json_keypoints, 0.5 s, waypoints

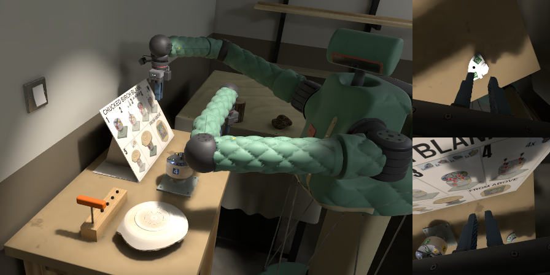R 707 -359 241, 0 0 -100, -43 -90 0, 14. L 417 -327 67, 1 -1 -100, -92 -38 0, 25. Camera 823 978 739, -22 -87 -45, -98 20 10
{"right": {"points": [707.0, -358.4, 360.9, 713.8, -343.3, 240.8, 699.2, -374.0, 240.9]}, "left": {"points": [415.9, -326.4, 186.8, 395.9, -335.7, 66.8, 437.4, -318.4, 66.9]}}

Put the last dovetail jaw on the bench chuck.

{"right": {"points": [707.1, -358.3, 360.9, 713.9, -343.2, 240.9, 699.3, -373.9, 241.0]}, "left": {"points": [416.8, -327.9, 140.8, 395.9, -336.4, 20.8, 437.3, -318.8, 20.8]}}
